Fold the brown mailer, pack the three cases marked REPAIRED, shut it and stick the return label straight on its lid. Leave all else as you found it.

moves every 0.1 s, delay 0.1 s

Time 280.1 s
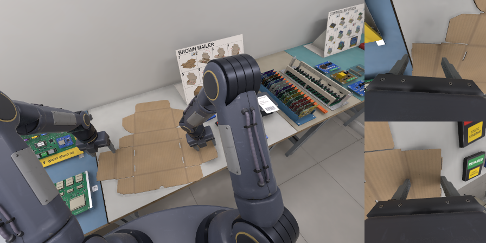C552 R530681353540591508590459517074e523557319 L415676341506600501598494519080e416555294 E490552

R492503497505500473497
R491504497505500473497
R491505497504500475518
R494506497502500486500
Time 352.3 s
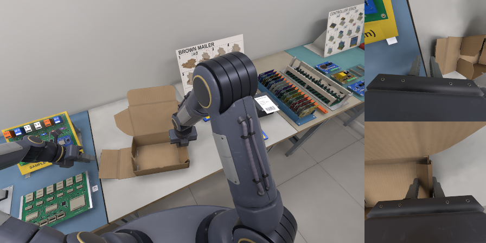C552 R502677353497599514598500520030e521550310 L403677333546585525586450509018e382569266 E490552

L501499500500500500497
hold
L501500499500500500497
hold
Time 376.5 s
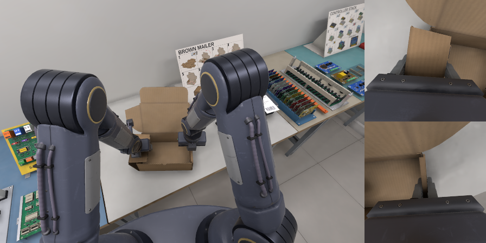C552 R512677348499599514600500503009e524548309 L456677347500592539599496510075e458549297 E490552

hold
R500499500 L501498501494502500534
L501497503488504500500
R498499500500499499500 L501496504486505500500
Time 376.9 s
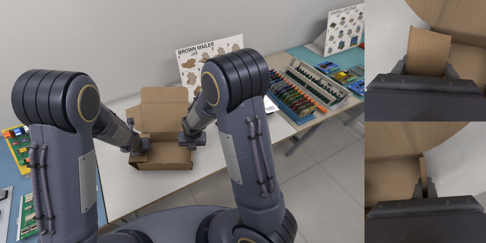C552 R512677348499599513600500502009e524548309 L456676347501594533600496508075e455549297 E490552

R498499499500498499500 L502494504486504499500
R498499500501497500500 L504491502491503496500
R498500501501497500500 L507489500497501492500
R497499500500498500500 L508489498500500490500
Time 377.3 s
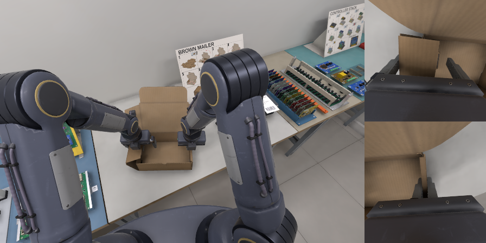C552 R511677349499599514600500505009e524548309 L458674348507598518600492503110e441550298 E490552

R497499500500498500500 L507489498501500489500
R497499501500497500500 L504490498501500488500
R496500501500497500500 L501489499501499487500
R496500501500497500500 L499489499501500487500
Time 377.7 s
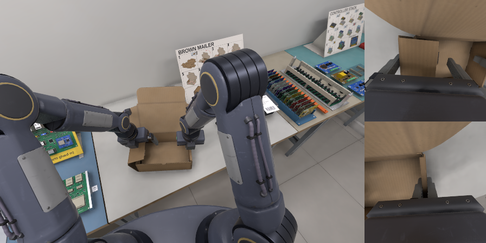C552 R510677349499599513600500508009e524549309 L460669348524595519597475503110e427551295 E490552

R497499501500497500500 L498489498502500486500
R497499501500497500500 L498490498502500486500
R497499501500497500500 L498490498502500485500
R497500501500497500500 L498490498502500485500
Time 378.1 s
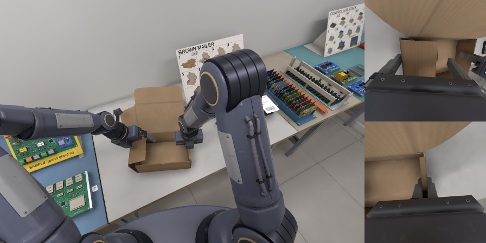C552 R508677350498599513599500512009e524549310 L459665348543588521590456503110e410555289 E490552

R496500501500497500500 L497490498502500485500
R497499500500497500500 L497491498502501486500
R498499500 L497493498502501486500
R498499501501498500500 L497493499502501485500
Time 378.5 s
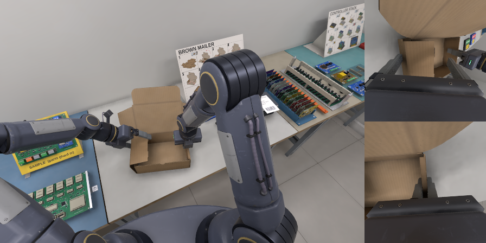C552 R507677351498599513599500515009e524549310 L457661347561576523578437501110e395563283 E490552

R497500501501497500500 L496493498502501485500
L496494498503501486500
R499499500 L497495498503501488500
R499499500500499500500 L497496499502501489500
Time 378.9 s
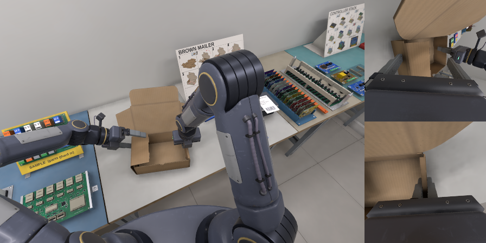C552 R506677351498599514598500517009e524550310 L455659347576560525563422497110e383575277 E490552

L497496499502501490500
R500499500500499500500 L498497499501501494500
hold
L502499499500500499500
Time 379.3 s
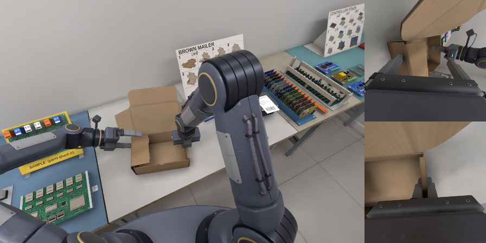C552 R505677352498599513598500518009e524550311 L454657347582551525554416495110e377583273 E490552

hold
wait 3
L502500499
L503500499
hold
